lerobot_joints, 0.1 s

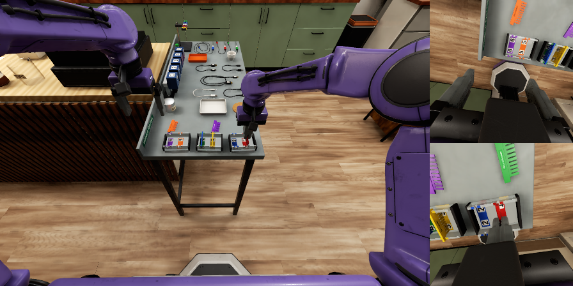R joints 134 3 23 85 -5 -64 43, 558 -126 59, 0 0 -100, 4 -100 0, 3. L joints 157 4 10 89 16 -81 33, 529 206 205, 0 0 -100, 0 -100 0, 94. Torso joints 691. Camera 126 -1 551, 62 -1 -78, -1 -100 0
{"right_j1.pos": 134.1, "right_j2.pos": 3.3, "right_j3.pos": 23.0, "right_j4.pos": 84.6, "right_j5.pos": -5.4, "right_j6.pos": -64.1, "right_j7.pos": 42.8, "right_grip.pos": 3, "left_j1.pos": 156.6, "left_j2.pos": 3.5, "left_j3.pos": 9.6, "left_j4.pos": 89.3, "left_j5.pos": 15.5, "left_j6.pos": -80.8, "left_j7.pos": 33.3, "left_grip.pos": 100, "t1.pos": 690.9}

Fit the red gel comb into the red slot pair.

{"right_j1.pos": 133.4, "right_j2.pos": 3.1, "right_j3.pos": 22.7, "right_j4.pos": 84.6, "right_j5.pos": -5.8, "right_j6.pos": -63.1, "right_j7.pos": 42.6, "right_grip.pos": 0, "left_j1.pos": 156.6, "left_j2.pos": 3.5, "left_j3.pos": 9.6, "left_j4.pos": 89.3, "left_j5.pos": 15.5, "left_j6.pos": -80.8, "left_j7.pos": 33.3, "left_grip.pos": 100, "t1.pos": 690.9}
